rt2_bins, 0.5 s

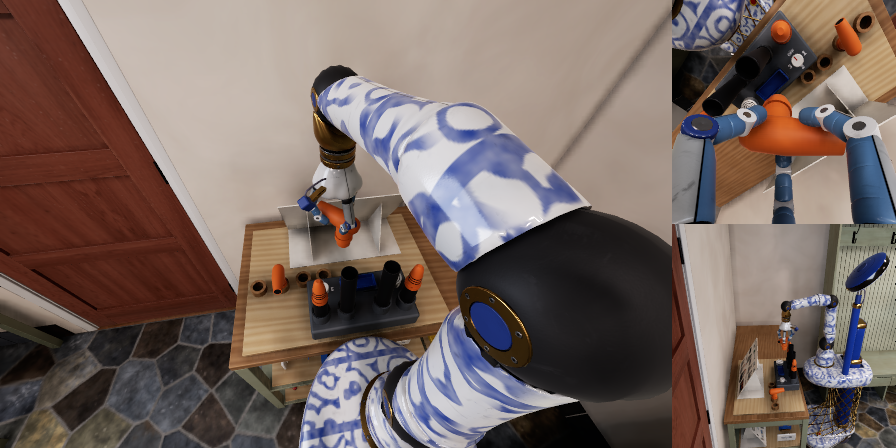R 384 74 398, 1 0 -100, 96 28 1, 41, tips 0 -27 145, 21 13 145, -29 16 146. Base. Camera 19 138 779, 68 -11 -73, -16 -99 0

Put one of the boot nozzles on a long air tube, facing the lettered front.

0 108 87 139 128 126 56 210 128 128 128 128 128 128 128 128 128 128 128 128
